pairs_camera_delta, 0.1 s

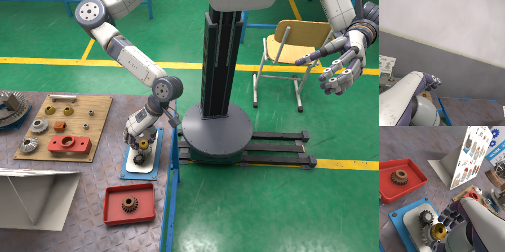R -153 57 862, -1 62 78, -92 30 -25, 38, tips 15 20 124, 21 73 125, 4 73 125, -12 73 121, -28 75 109. L 266 -122 563, -87 45 20, -6 -50 86, 96, tips 15 12 123, 21 -106 124, 4 -106 125, -13 -107 122, -28 -104 102. Base. Camera 1547, 0 -63 -78

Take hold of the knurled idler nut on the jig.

R: position x=+0 y=-1 z=+1 rotation rx=+0.1 ry=-19.0 rz=-24.5 grip=-1 thumb thumb_x=+0 thumb_y=+0 thumb_z=+0 index index_x=+0 index_y=+1 index_z=+0 little little_x=+0 little_y=+0 little_z=+0 | L: position x=+0 y=+1 z=+0 | base forward=+0 left=+0 turn_left=+0.0
